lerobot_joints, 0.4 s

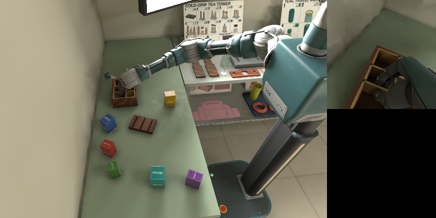R joints 56 43 -64 72 24 -89 127, 653 -385 49, 33 -4 -94, -6 -100 2, 0, tips 15 39 124, 24 54 125, 6 55 125, -10 43 56, -22 42 51. Torso joints 706. Base. Camera 544 430 787, -10 -66 -74, -99 15 0
{"j1.pos": 56.2, "j2.pos": 42.9, "j3.pos": -63.9, "j4.pos": 71.6, "j5.pos": 24.2, "j6.pos": -88.8, "j7.pos": 127.2, "grip.pos": 0, "thumb_x.pos": 15.4, "thumb_y.pos": 39.1, "thumb_z.pos": 123.9, "index_x.pos": 23.7, "index_y.pos": 54.1, "index_z.pos": 125.2, "middle_x.pos": 6.4, "middle_y.pos": 54.7, "middle_z.pos": 124.7, "ring_x.pos": -9.9, "ring_y.pos": 43.0, "ring_z.pos": 55.8, "little_x.pos": -21.8, "little_y.pos": 41.5, "little_z.pos": 51.2, "t1.pos": 706.1, "forward.pos": 0.0, "left.pos": 0.0, "turn_left.pos": 0.0}

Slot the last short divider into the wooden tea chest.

{"j1.pos": 56.3, "j2.pos": 42.8, "j3.pos": -63.8, "j4.pos": 71.6, "j5.pos": 24.3, "j6.pos": -89.0, "j7.pos": 127.0, "grip.pos": 2, "thumb_x.pos": 15.3, "thumb_y.pos": 37.8, "thumb_z.pos": 124.0, "index_x.pos": 23.7, "index_y.pos": 55.5, "index_z.pos": 125.5, "middle_x.pos": 6.5, "middle_y.pos": 56.0, "middle_z.pos": 124.9, "ring_x.pos": -10.1, "ring_y.pos": 43.2, "ring_z.pos": 55.5, "little_x.pos": -21.3, "little_y.pos": 41.1, "little_z.pos": 51.7, "t1.pos": 705.9, "forward.pos": 0.1, "left.pos": 0.1, "turn_left.pos": 0.0}
